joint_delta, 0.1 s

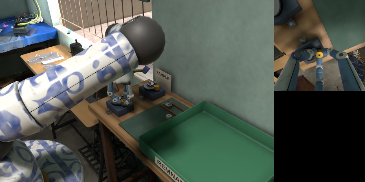R joints 21 71 73 96 -72 72 -138, 517 195 57, 0 0 -100, -89 -45 0, 16, tips 0 -16 147, 15 8 146, -14 8 147. Torso joints 518. Base. Camera 47 -451 588, 54 65 -53, 75 -66 -5

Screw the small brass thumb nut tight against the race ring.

R492480479498522482726484t500514493i485492491m514491491 B500500500
